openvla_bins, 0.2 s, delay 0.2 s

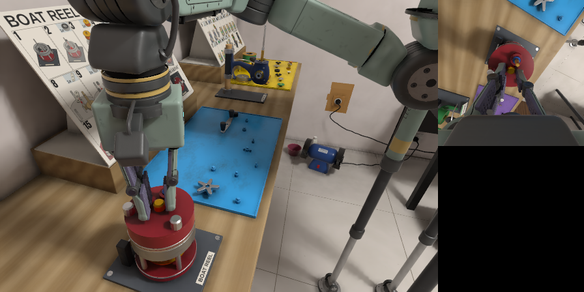R -82 69 344, -1 84 55, 99 -5 10, 20. Camera 387, 1 -84 -55

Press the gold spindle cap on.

128 128 128 128 128 128 0
